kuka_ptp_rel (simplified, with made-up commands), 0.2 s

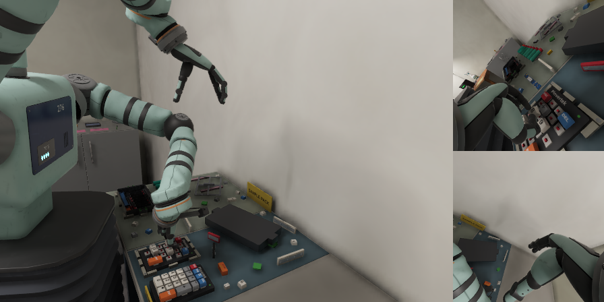R joints 136 47 -88 111 -114 96 -116, 405 3 1225, 0 0 -100, 100 0 0, 81, tips 13 -10 103, 18 89 104, 3 90 105. L joints 80 13 -92 91 140 -133 -101, 316 28 840, 0 1 -100, 39 -92 -1, 5, tips 15 -26 90, 16 -49 92, 6 -38 54. Torso joints 275. Base. Camera 390 -612 1297, 12 95 -30, 99 -12 2

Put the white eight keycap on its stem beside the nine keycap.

R: PTP_REL {A1 0.01, A2 0.03, A3 0.01, A4 0.05, A5 0.00, A6 0.01, A7 0.02}
L: PTP_REL {A1 -0.51, A2 -0.17, A3 -0.07, A4 -0.41, A5 -0.60, A6 0.04, A7 -0.25}
L: GRIP(0.0)
